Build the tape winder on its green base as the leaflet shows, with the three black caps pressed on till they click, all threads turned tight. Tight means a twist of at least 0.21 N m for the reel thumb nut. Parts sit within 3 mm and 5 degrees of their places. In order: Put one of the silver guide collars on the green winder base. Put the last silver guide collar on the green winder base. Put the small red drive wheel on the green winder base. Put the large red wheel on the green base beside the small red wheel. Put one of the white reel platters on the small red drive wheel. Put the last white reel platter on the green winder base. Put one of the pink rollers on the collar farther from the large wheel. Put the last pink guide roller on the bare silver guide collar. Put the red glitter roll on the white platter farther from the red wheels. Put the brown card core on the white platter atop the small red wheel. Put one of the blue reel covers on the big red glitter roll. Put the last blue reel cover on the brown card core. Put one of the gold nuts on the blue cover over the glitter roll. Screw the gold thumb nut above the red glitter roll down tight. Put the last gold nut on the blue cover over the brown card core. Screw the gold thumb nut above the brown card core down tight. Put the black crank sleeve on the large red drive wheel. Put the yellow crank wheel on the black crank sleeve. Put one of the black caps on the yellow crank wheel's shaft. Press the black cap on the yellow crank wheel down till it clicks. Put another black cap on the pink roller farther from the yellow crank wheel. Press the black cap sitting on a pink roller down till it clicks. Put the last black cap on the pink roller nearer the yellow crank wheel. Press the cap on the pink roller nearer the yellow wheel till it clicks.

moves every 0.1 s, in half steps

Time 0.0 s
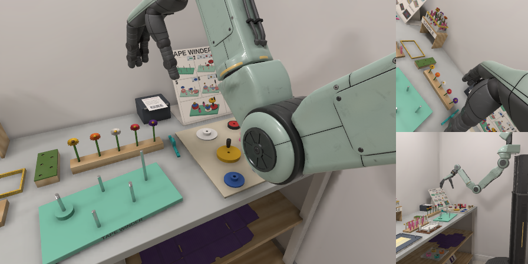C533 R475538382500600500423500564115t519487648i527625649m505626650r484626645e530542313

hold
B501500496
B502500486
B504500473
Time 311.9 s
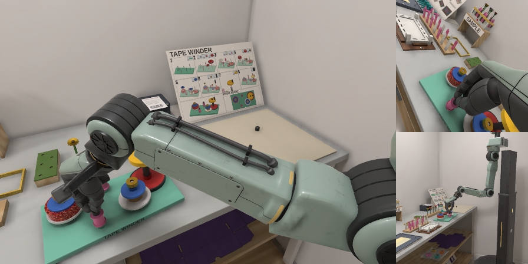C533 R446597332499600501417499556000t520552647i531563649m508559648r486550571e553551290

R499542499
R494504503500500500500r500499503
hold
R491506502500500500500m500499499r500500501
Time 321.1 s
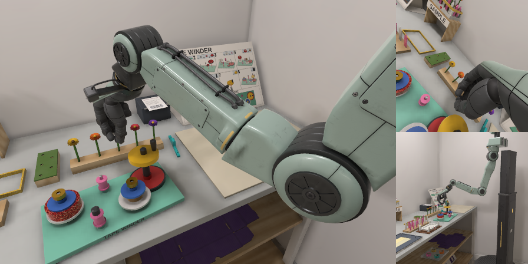C533 R448580370500600501426499568008t520544648i531571649m508571649r486551568e539548304

R447542435499490501500
R461562454499492501500
R480562475
R493548493
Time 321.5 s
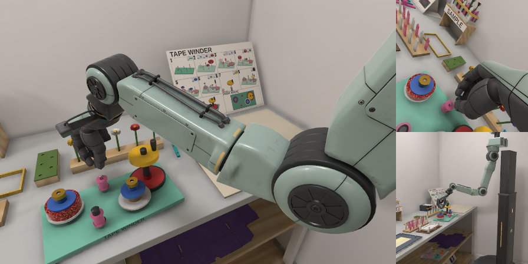C533 R439591359500600500422500563008t520544648i531571649m508571649r486551568e538548301

R500526500
R501508501500500500500
hold
hold
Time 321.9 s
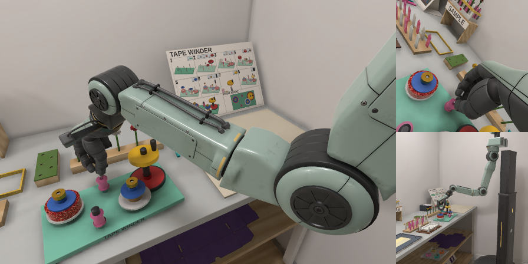C533 R439595359500600500422500563008t520544648i531571649m508571649r486551568e539548301

R500500500
R501502499
R503506497
R503508497
R501508499
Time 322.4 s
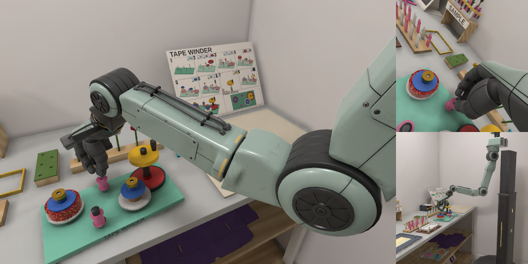C533 R439596359500600500422500563008t520544648i531571649m508571649r486551568e539548300

R501510499
R500512500
R500512500
R500508500
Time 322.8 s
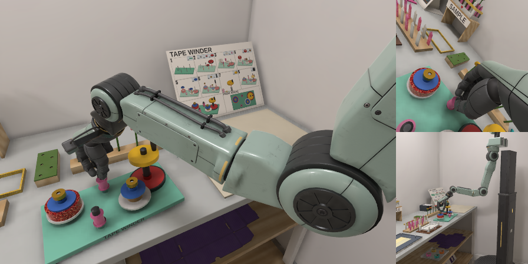C533 R439598359500600500422500563008t520544648i531570649m508571649r486551568e539548300

R500506500
R500504500t499505499i500499500m500497499
Rt499503499m500498499
R500500500
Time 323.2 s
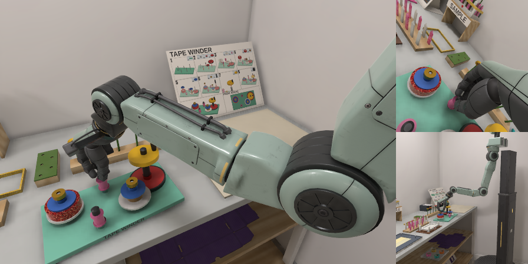C533 R439599359500600500422500563008t520543648i531571649m508571649r486551568e540548300

Rt499503499
Rt500501500i499500500m500499500
Rt501500500i500501500m500501500
Rt500499500
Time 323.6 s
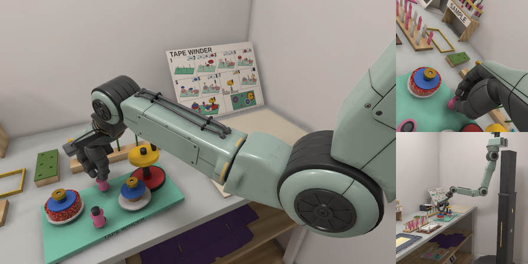C533 R439599359500600500422500563010t520542648i530571650m508572650r486551568e540548300

Ri500501500m500501500
Rt500499500i500502500m500501500
Rt500498500i500503500m500502500
Rm500502500
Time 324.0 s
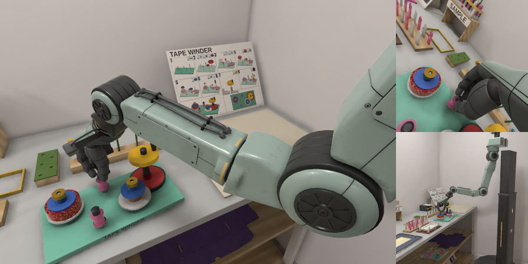C533 R439599359500600500422500563013t520541648i531573650m508573649r486551568e540548300

Rt500497500r500499504
Ri500501500m500501500r500499506
R500498500t499498500r500499506
R500490500r500499506
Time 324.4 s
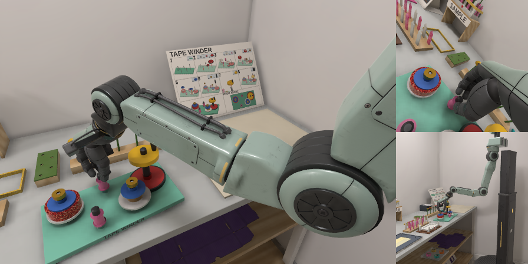C533 R439599359500600500422500563018t520538648i531575650m508575649r486550574e540548300

R500484503r500499505
R500488503t500499500r500499504
hold
hold
Rm500499500r500500501
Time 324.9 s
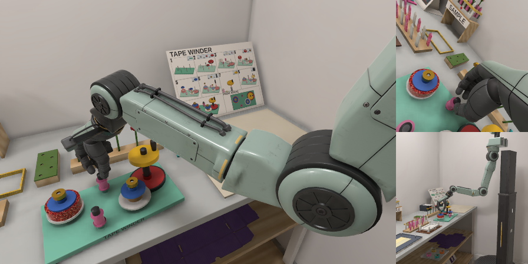C533 R439597359500600500422500563019t519537648i531575650m508575649r486549579e539548300

Rt500503500i500496500m500496500
hold
Ri500496500m500496500
Rt500503500i500496500m500496500
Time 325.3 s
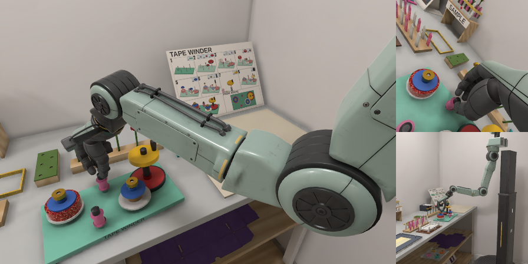C533 R439597359500600500422500563012t520540648i531571650m508571650r486549580e539548300

Ri500496500m501496500
Rt500503500i500496500m501496500
Rt500503500i500496500m500496500
Ri500496500m499500500
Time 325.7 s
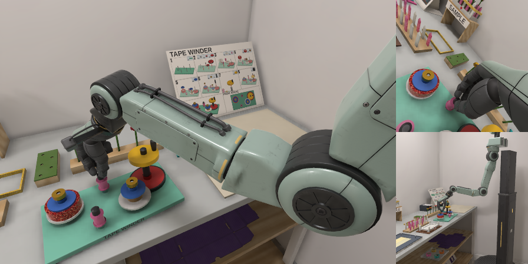C533 R439597359500600500422500563003t520543648i531566650m508566650r486549580e539548300

Rt500503501i500495500m500501500
Rt500503500
Rt500504500
Rt500505500
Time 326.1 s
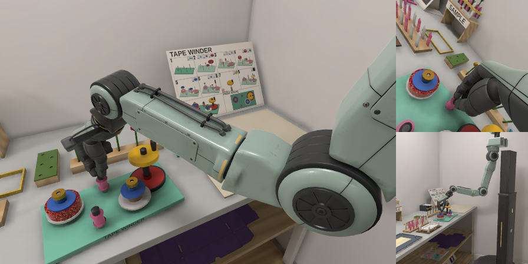C533 R439597359500600500422500563000t520546649i531562650m508567650r486549580e539548300

Rt500502500
Rt500505498i499497499m499496499r500500499
Rm499496498r500500498
Rt500506498i499496499m500495498r500500497
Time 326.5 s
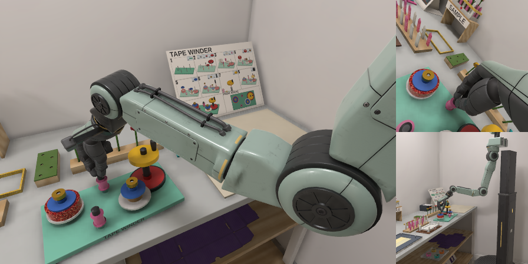C533 R439597359500600500422500563000t520548648i531561650m508566649r486549578e539548300

hold
R500504500t500506498i499496499r500500498
R499508499t501507498r500500498
R499512499t501508497i499496498m499496498r500501498
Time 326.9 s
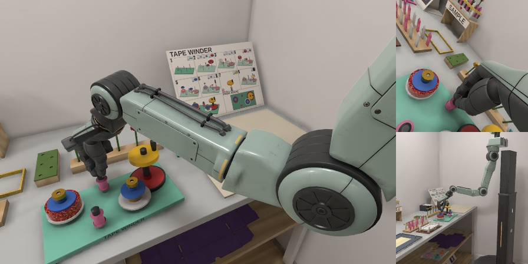C533 R439597359500600500422499563000t520548648i530560650m508566649r486549576e539548300

R500516497t501509497i499495498m499495498r500501498
R501520499t501510497
R500524500t501511497m500495498r500500499
R499526499t501506498i499497499m500498499
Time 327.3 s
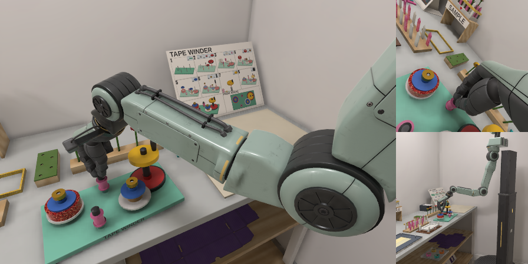C533 R439597359499600501422499563000t519549648i531559650m508564649r486550574e539548300

R500532497t501505498i499498499r500499501
R499536499
R499540499
R494504503500500500500
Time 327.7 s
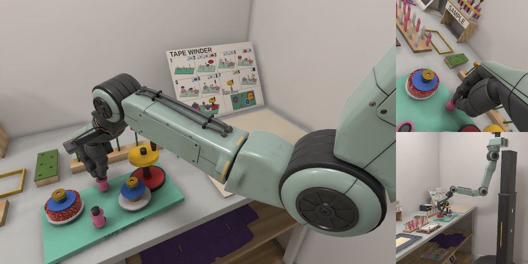C533 R439598359499600501422498563000t519548647i531560649m507564649r486549575e539548300

hold
hold
Rt501508499
R499508501500500500500t502509498i499498499m500498499
